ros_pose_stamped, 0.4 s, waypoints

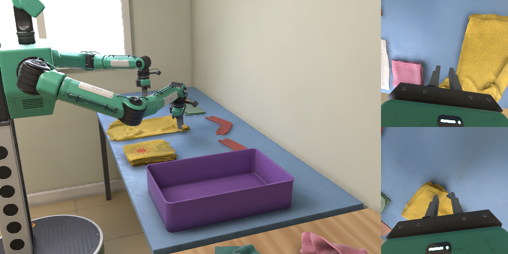R 731 -41 47, 13 24 -96, -50 -83 -27, 30. L 619 275 114, 0 0 -100, 1 -100 0, 22. Base. Camera 166 -1900 740, 30 89 -34, 95 -32 -2
right_pose: {position: {x: 0.7311, y: -0.0414, z: 0.0473}, orientation: {x: -0.955, y: 0.264, z: -0.032, w: 0.132}}
right_gripper: {position: 0.0299}
left_pose: {position: {x: 0.6189, y: 0.2746, z: 0.1140}, orientation: {x: -1.000, y: -0.004, z: 0.002, w: 0.001}}
left_gripper: {position: 0.0223}
base: {forward: 0.0000, left: 0.0000, turn_left: 0.000}

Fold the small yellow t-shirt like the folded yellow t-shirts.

right_pose: {position: {x: 0.7312, y: -0.0422, z: 0.0242}, orientation: {x: -0.943, y: 0.261, z: -0.051, w: 0.198}}
left_pose: {position: {x: 0.6190, y: 0.2745, z: 0.1140}, orientation: {x: -1.000, y: -0.004, z: 0.002, w: 0.001}}
base: {forward: 0.0001, left: 0.0000, turn_left: 0.000}
